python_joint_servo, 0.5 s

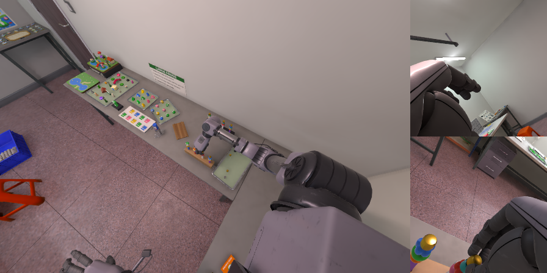R joints 5 28 88 64 -87 -80, 409 -348 164, 0 -1 -100, 18 98 -1, 8, tips 14 35 124, 21 59 126, 5 58 125, -11 41 61, -27 38 56. L joints -26 8 136 136 32 -134, 443 257 383, 75 26 -61, -59 -17 -79, 96, tips 15 12 123, 26 -105 124, 5 -106 125, -16 -106 122, -40 -102 103. Torso joints 666. Base. Camera 197 -56 983, 28 -42 -87, -83 -55 0
right.servo_j([0.079, 0.482, 1.540, 1.111, -1.513, -1.402])
right.gripper.move(0.008)
right.move_thumb(0.014, 0.035, 0.124)
right.move_index(0.021, 0.059, 0.126)
right.move_middle(0.005, 0.058, 0.125)
right.move_ring(-0.011, 0.041, 0.061)
right.move_little(-0.027, 0.038, 0.056)
left.servo_j([-0.448, 0.147, 2.376, 2.374, 0.551, -2.337])
left.gripper.move(0.096)
left.move_thumb(0.015, 0.012, 0.123)
left.move_index(0.026, -0.105, 0.124)
left.move_middle(0.005, -0.106, 0.125)
left.move_ring(-0.016, -0.106, 0.122)
left.move_little(-0.040, -0.102, 0.103)
torso.move(0.666)
base.move(0.000, 0.000, 0.000)

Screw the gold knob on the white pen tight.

right.servo_j([-0.227, 0.364, 1.837, 0.494, -0.959, -0.236])
right.gripper.move(0.000)
right.move_thumb(0.016, 0.048, 0.120)
right.move_index(0.020, 0.051, 0.123)
right.move_middle(0.005, 0.052, 0.122)
right.move_ring(-0.012, 0.042, 0.057)
right.move_little(-0.027, 0.039, 0.052)
left.servo_j([-0.448, 0.146, 2.376, 2.372, 0.551, -2.336])
